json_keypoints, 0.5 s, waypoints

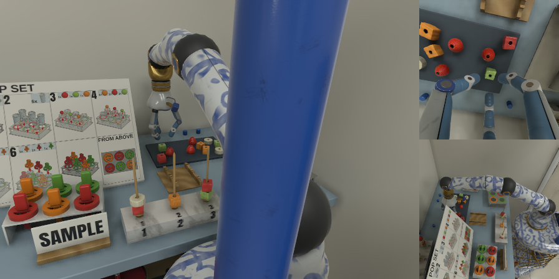R 678 -1 75, 1 -1 -100, 33 94 -1, 39, tips 0 -28 147, 23 14 147, -24 14 147. Base. Camera -178 248 438, 82 -41 -40, -43 -90 5
{"arm": {"points": [676.9, 0.3, 195.4, 667.7, -29.2, 75.7, 687.5, 26.6, 75.0], "thumb": [0.0, -27.6, 146.9], "index": [23.5, 13.7, 146.8], "middle": [-24.0, 14.1, 146.7]}, "base": [0.0, 0.0, 0.000]}

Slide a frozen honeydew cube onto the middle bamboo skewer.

{"arm": {"points": [676.4, 2.6, 153.4, 667.5, -26.7, 33.7, 687.1, 28.7, 33.2], "index": [23.7, 13.8, 146.9], "middle": [-23.9, 14.1, 146.7]}}
